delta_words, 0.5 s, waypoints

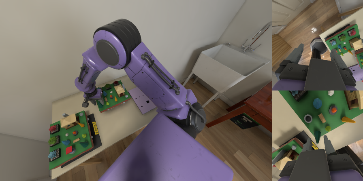R -261 557 314, -1 100 0, 99 1 12, 42. L -523 377 -106, 0 100 0, 26 0 97, 94. Base. Head -45 53. Camera 718, 0 80 60, 100 0 0

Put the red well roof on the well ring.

R right 69 up 34 away 32 ccw 4 tipright 1 L right 0 B500500500
